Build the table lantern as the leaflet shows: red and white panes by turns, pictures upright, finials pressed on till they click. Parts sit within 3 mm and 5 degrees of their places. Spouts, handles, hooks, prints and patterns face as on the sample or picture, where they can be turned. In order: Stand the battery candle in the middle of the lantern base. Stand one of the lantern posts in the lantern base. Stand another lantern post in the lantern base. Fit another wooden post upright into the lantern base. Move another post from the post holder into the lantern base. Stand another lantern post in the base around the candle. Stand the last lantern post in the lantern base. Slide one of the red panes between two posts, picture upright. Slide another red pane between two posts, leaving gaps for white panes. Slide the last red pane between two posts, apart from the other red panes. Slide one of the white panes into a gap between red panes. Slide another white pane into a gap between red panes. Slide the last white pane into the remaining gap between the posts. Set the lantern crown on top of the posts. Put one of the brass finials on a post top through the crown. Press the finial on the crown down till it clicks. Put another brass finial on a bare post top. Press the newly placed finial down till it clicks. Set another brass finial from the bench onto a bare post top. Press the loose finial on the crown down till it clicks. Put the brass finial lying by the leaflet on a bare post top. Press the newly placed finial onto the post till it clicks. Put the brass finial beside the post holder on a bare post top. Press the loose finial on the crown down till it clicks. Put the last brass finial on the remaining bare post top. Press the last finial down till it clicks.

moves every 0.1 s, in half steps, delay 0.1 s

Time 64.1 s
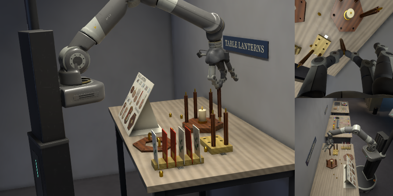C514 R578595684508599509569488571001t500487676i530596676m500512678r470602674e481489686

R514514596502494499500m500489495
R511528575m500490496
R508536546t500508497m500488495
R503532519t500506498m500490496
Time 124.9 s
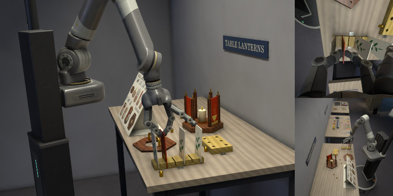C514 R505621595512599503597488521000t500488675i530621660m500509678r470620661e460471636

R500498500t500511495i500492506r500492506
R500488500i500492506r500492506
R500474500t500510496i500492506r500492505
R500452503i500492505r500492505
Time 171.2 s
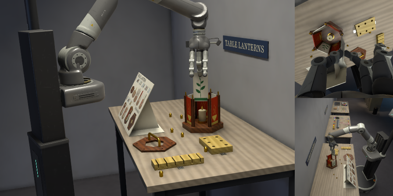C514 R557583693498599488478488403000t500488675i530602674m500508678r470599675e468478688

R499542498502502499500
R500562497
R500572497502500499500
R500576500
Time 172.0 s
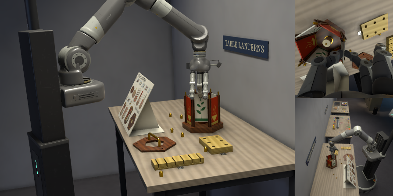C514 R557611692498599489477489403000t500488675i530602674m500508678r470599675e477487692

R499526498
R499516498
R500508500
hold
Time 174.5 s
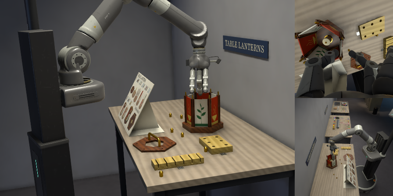C514 R556602689499599490484490402030t500472676i530624657m500525678r470623658e473481687

R494502437503466500500r500501499e498482454
R491512434502462499500e499484453
R491516434500462500500e501488457
R488518439501462502500
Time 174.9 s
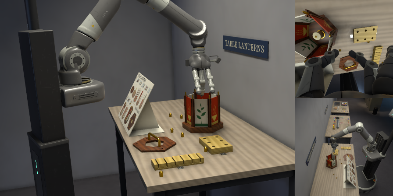C514 R555603675502600491511491401030t500472676i530624657m500525678r470624657e473478678

R486518444501464502500
R483518446503464500500
R480518452503462500500
R478518456501462502500
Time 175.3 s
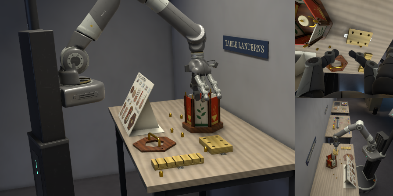C514 R552607663503600493539493408030t500472676i530624657m500525678r470624657e472476669

R476518460500462500500
R472518464500462500500
R469518466501464502500
R468518472501464502500
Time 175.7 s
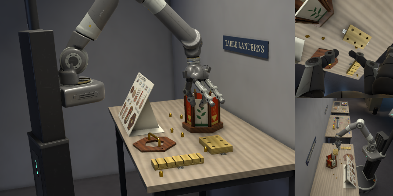C514 R546611654505600495564493424030t500472676i530624657m500525678r470624657e471475662

R468518475501462502500
R463518479501462502500
R462518483501462502500
R460518487500464503500
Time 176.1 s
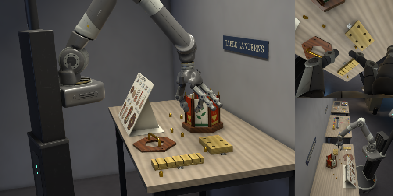C514 R538616649505600498584495446030t500472676i530624657m500525678r470624657e469473656

R457518489500464503500
R454518495501462502500
R453518498501462502500
R452518502500462503500
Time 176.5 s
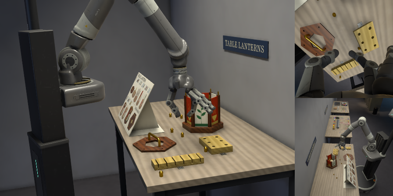C514 R529620647504600499596496472030t500472676i530624657m500525678r470624657e466472652

R448518507500464503500
R445518510500464503500
R444518514500462503500
R441518517500462503500
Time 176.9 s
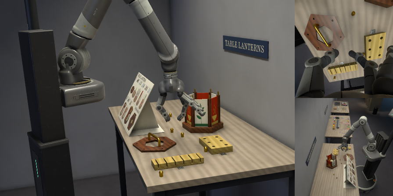C514 R517624649502600500600498501030t500472676i530624657m500525678r470624657e463470650

R439520521500462503500
R439522523500464503500
R441526524500466503500
R452538520500472503500
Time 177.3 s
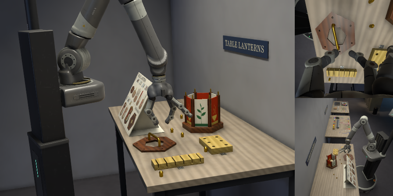C514 R504628654501600500596499529030t500472676i530624657m500525678r470624657e462469651

R466548516501480502500
R484544509500490500500
R494530502
R497514500500500500500
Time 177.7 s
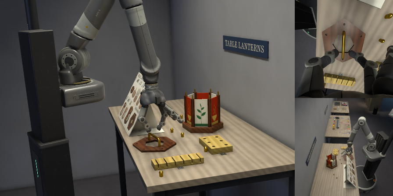C514 R498638656500600500591500542030t500472676i530624657m500525678r470624657e470474653

hold
R500500500
hold
hold
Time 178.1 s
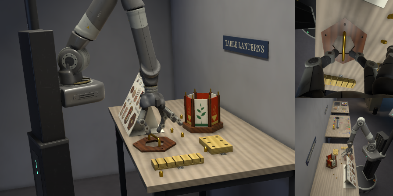C514 R497639656500600500591500541030t500472676i530624657m500525678r470624657e470474653

hold
hold
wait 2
R500514500
R497526500
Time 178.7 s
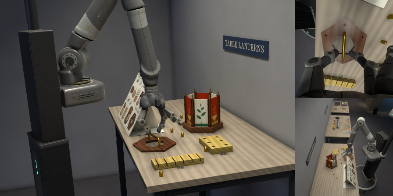C514 R497640656500600500591500541030t500472676i530624657m500525678r470624657e471475653

R498530501
R500526500
R499516498
hold
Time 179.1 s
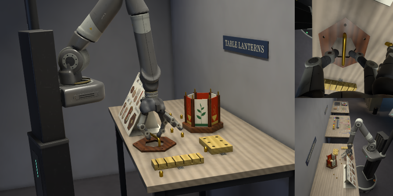C514 R497645656500600500591500541030t500472676i530624657m500525678r470624657e477479654

hold
hold
Rt500506500m500495500
hold
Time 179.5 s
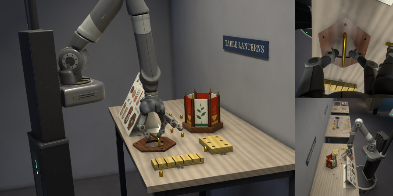C514 R497645656500600500591500541028t500473676i530624657m500524678r470624657e477479654

Rt500506500m500495500
Rt500506500m500495500
Rt500506500m500495500
Rt500506500m500495500
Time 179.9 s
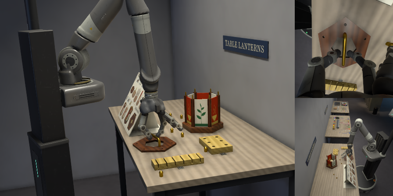C514 R497645656500600500591500541014t500481676i530624657m500518678r470624657e477479654

Rt500506500m500495500
Rt500506500m500495500
Rt500504498m500494497
Rt500511495i500494505m500483492r500494505
Rt500517491i500493506m500473486r500493506
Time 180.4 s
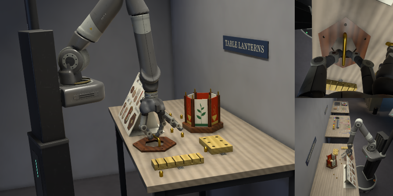C514 R497645656500600500591500541006t500485676i530623658m500515678r470623658e477479654

Rt500518491i500492506m500472486r500492506
R500492500t500519491i500492506m500471486r500492506
R500482500i500492506r500492506
R501464502i500492505r500492505
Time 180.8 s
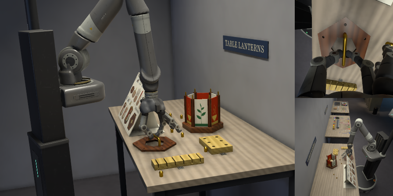C514 R497644656500600500591500541005t500486676i530613666m500514678r470613666e475478654

R503444503i500492505r500492505
R504428505i500492505r500492505
R506422508i500492505r500492505
R513422512i500492504r500492504
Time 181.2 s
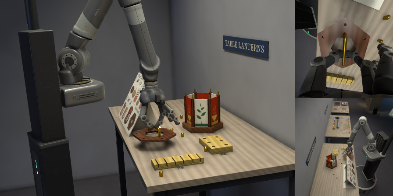C514 R498630657501600500591500541005t500486676i530603672m500514678r470603672e461469652

R521422516t500518492i500493503r500493503
R527424522500502500500
R533424527i500497502r500496502
R541426533501502502500
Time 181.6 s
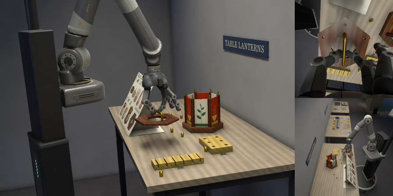C514 R504613662501600500591499541005t500486676i530596675m500514678r470596675e447462655

R547430539501504502500
R553436544500504500500
R558440550502502499500
R564446553502504499500
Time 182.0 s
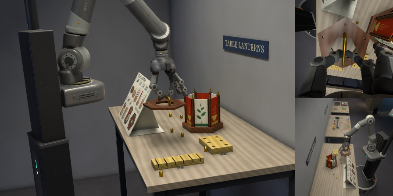C514 R515598672501600500592499539005t500486676i530595677m500514678r470594677e444461658

R568450555
R571454558502504499500e535514504
R573458561502504499500
R576462564500504497500
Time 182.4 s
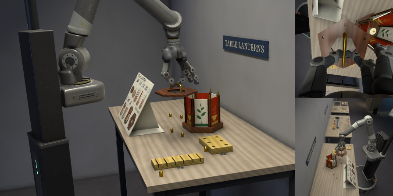C514 R530588684501600501593499536005t500486676i530595677m500514678r470594677e451464659

R577464566500504497500
R577470566500504497500
R580478566502504499500
R577494563502504499500
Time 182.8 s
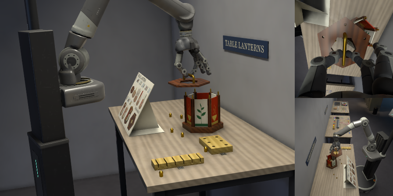C514 R548582699502600500595498533005t500486676i530595677m500514678r470594677e464471664

R572514560500504497500
R556534547
R533550530
R516552513
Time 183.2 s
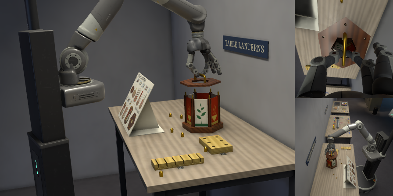C514 R560589709502600500595498531005t500486676i530595677m500514678r470594677e477480670

R504538502503500497500
R499518498
R499506498
hold
